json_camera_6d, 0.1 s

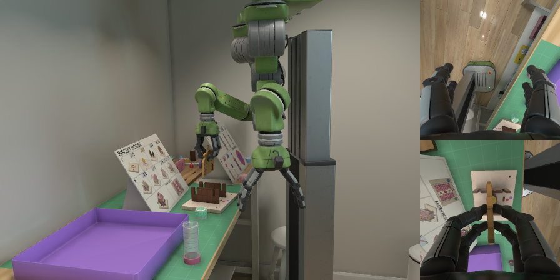R -8 69 1463, 2 98 17, 93 4 -37, 3, tips 18 -9 146, 18 10 146, -18 10 146, -18 -8 146. L 152 158 902, 3 99 17, -100 4 -4, 126, tips 18 74 147, 18 -74 147, -18 -74 147, -18 74 147. Base. Camera 496, -3 -99 -16
{"right": {"position": [-0.008, 0.069, 1.463], "rotation": [0.374, -0.169, 0.912, 0.927, 0.043, -0.372], "gripper": 0.003, "thumb": [0.018, -0.009, 0.146], "index": [0.018, 0.010, 0.146], "middle": [-0.018, 0.010, 0.146], "ring": [-0.018, -0.008, 0.146]}, "left": {"position": [0.152, 0.158, 0.902], "rotation": [0.049, 0.164, -0.985, -0.998, 0.041, -0.043], "gripper": 0.126, "thumb": [0.018, 0.074, 0.147], "index": [0.018, -0.074, 0.147], "middle": [-0.018, -0.074, 0.147], "ring": [-0.018, 0.074, 0.147]}, "base": [0.000, 0.000, 0.000]}

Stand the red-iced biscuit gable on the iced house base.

{"right": {"position": [0.023, 0.092, 1.441], "rotation": [0.382, -0.168, 0.909, 0.923, 0.027, -0.383], "gripper": 0.000, "thumb": [0.018, 0.003, 0.140], "index": [0.018, -0.009, 0.137], "middle": [-0.018, -0.009, 0.137], "ring": [-0.019, 0.010, 0.137]}, "left": {"position": [0.152, 0.158, 0.902], "rotation": [0.049, 0.162, -0.985, -0.998, 0.041, -0.043], "gripper": 0.126, "thumb": [0.018, 0.074, 0.147], "index": [0.018, -0.074, 0.147], "middle": [-0.018, -0.074, 0.147], "ring": [-0.018, 0.074, 0.147]}, "base": [0.000, 0.000, 0.000]}
